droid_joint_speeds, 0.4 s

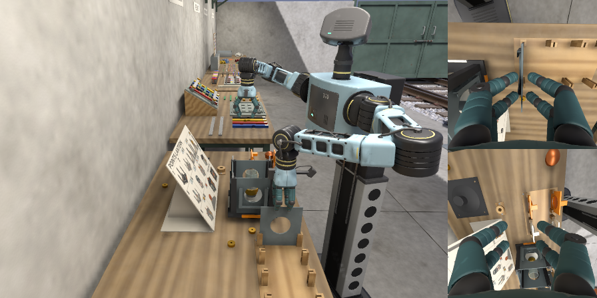R joints 118 84 -98 135 -73 102 74, 326 -287 294, 0 0 -100, -93 37 0, 45, tips 19 -31 131, 19 31 131, -19 31 131, -19 -31 131. L joints 91 74 -99 129 85 -84 -50, 370 263 159, 0 0 -100, 24 97 0, 14, tips 18 16 130, 19 -14 130, -19 -14 130, -19 14 130. Torso joints 737. Base. Camera 715 980 676, -20 -90 -39, -98 22 0

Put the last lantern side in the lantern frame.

[0.00, 0.00, 0.00, 0.00, 0.00, 0.00, 0.00, 0.59, 0.000, 0.000, 0.000, 0.000, 0.000, 0.000, 0.000, 0.000, 0.000, 0.000, 0.000, 0.000, 0.04, -0.02, -0.16, -0.02, -0.05, 0.09, 0.01, 0.92, 0.000, -0.001, 0.001, 0.000, -0.002, 0.001, 0.000, -0.002, 0.001, 0.000, 0.001, 0.001, 0.002, 0.000, 0.000, 0.000]
